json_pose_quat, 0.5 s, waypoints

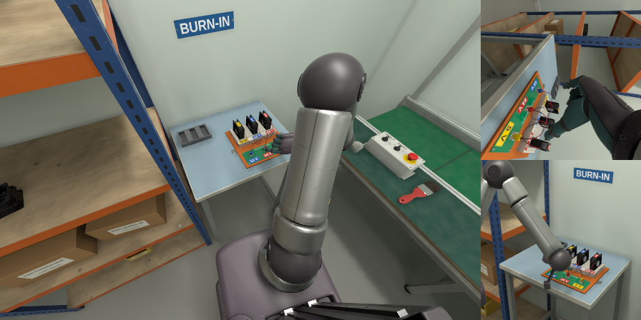R 462 -142 126, 77 18 -61, -17 98 6, 72, tips 15 -13 123, 16 106 124, 6 43 74, -10 41 66, -21 39 60. Base. Camera 13 134 707, 57 -15 -80, -26 -97 0
{"arm": {"position": [0.462, -0.142, 0.126], "rotation": [0.435, -0.064, 0.896, 0.067], "gripper": 0.072, "thumb": [0.015, -0.013, 0.123], "index": [0.016, 0.106, 0.124], "middle": [0.006, 0.043, 0.074], "ring": [-0.010, 0.041, 0.066], "little": [-0.021, 0.039, 0.060]}, "base": [0.000, 0.000, 0.000]}

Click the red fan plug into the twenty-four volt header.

{"arm": {"position": [0.450, -0.144, 0.136], "rotation": [0.426, -0.069, 0.900, 0.063], "middle": [0.006, 0.043, 0.073], "ring": [-0.010, 0.040, 0.066]}}
